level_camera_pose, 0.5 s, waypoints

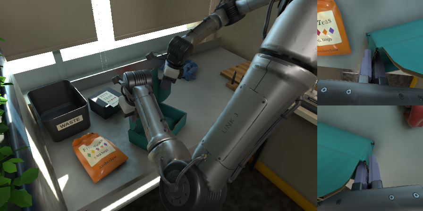R 30 518 764, -31 95 3, 9 0 100, 2. L -86 518 575, -17 95 26, 84 0 54, 2. Camera 683, 0 64 77, 100 -1 0
R507630441469595503509500600002 L478629394483595526584500554002

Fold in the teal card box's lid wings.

R507630438473595513545500590000 L480629396475595518559500580000
